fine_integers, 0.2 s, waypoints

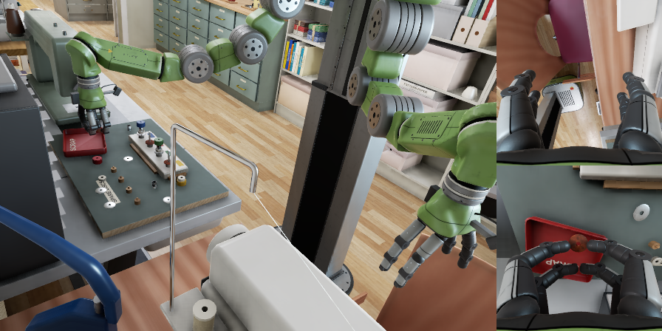R 598 -391 72, -1 0 -100, -3 100 0, 21, tips 18 -19 132, 18 18 131, -18 8 128, -18 -9 128. L 333 526 181, 0 0 -100, 96 -28 0, 126, tips 18 74 147, 18 -74 147, -18 -74 147, -18 74 147. Base. Camera 904 659 625, -58 -63 -52, -78 61 12
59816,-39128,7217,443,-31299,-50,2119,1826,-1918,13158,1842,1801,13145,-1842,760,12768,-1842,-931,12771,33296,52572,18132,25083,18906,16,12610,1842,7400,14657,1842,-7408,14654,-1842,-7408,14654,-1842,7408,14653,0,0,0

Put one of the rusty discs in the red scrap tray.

60674,-41230,6124,-3119,-31303,29,646,1826,-1516,12944,1842,1206,12840,-1842,1060,12916,-1842,-1231,12971,33270,52602,18122,25086,18908,4,12610,1842,7401,14657,1842,-7409,14653,-1842,-7408,14653,-1842,7408,14653,17,0,-1
